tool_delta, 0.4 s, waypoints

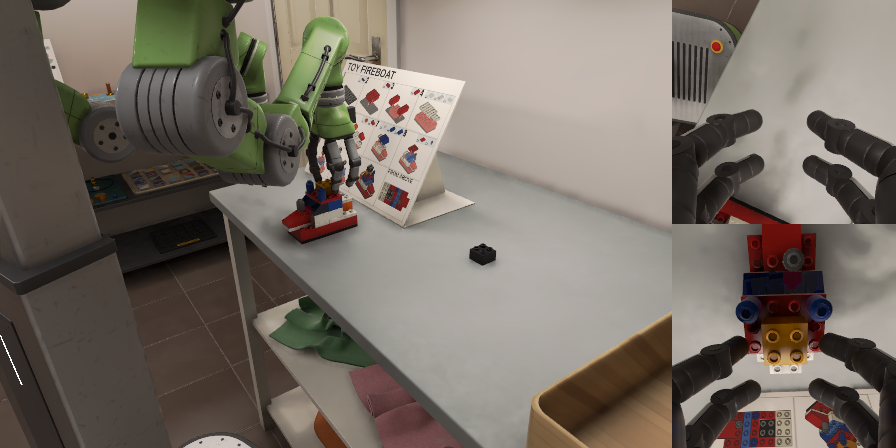R -28 367 954, 0 100 1, -51 -1 86, 48, tips 18 -32 146, 18 33 147, -18 26 145, -18 -26 146. L -185 393 1063, 0 100 0, 47 0 88, 30, tips 19 23 146, 18 -23 146, -18 -22 146, -18 23 146. Base. Camera 469, -3 44 90, 100 7 0

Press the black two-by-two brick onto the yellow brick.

R482468475500500500495t500502500i500497500m500505501r500495501 L500500500500500500499t499500500i500500500m500500500r500499500 B500500500
